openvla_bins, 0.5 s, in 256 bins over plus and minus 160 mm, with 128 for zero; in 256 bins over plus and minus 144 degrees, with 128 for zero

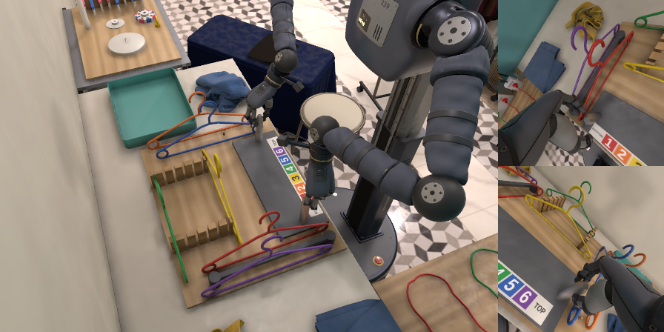R 37 -159 1400, 0 64 76, -87 38 -32, 18, tips 15 31 124, 24 64 125, 6 64 125, -10 42 56, -22 41 51. L 170 71 1149, 1 31 95, 3 -95 30, 44, tips 15 -18 125, 24 -76 126, 7 -76 126, -10 -40 66, -22 -39 60. Base. Camera 1111, 0 -64 -77

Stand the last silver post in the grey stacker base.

128 128 128 128 129 129 10 127 117 132 129 133 130 128 133 130 128 129 127 128 128 128 128 132 133 128 128 128 111 128 127 128 128 129 128 128 129 128 128 128 128 128 128 128 128 128 128
